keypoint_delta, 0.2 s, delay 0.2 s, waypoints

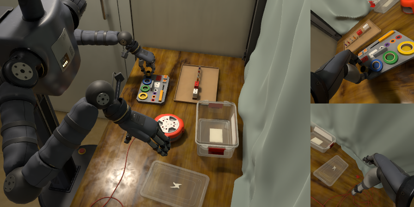R -52 740 561, 0 100 0, 98 0 -19, 96, tips 15 -12 123, 21 106 124, 4 106 125, -13 107 122, -28 104 102. L -74 1073 1277, 3 100 -1, -99 3 16, 11, tips 15 -28 124, 15 -64 125, 7 -44 63, -10 -42 56, -22 -41 51. Base. Camera 1123, -3 72 70, 100 4 0

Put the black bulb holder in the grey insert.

R501500500 L500508500511500498489501502t501487496i502513496m500500500r500500500l501501500 B500500500
